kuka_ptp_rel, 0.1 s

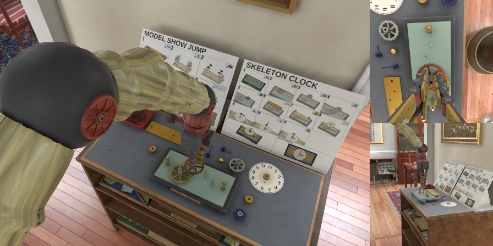R joints 5 23 33 82 0 42 86, 644 -52 136, 1 0 -100, -100 2 -1, 11. Torso joints 259. Base. Camera 200 -225 895, 58 27 -77, 44 -90 1

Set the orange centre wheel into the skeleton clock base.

PTP_REL {A1 -0.01, A2 0.18, A3 0.09, A4 -0.05, A5 0.00, A6 -0.22, A7 0.01}
GRIP(7.5)
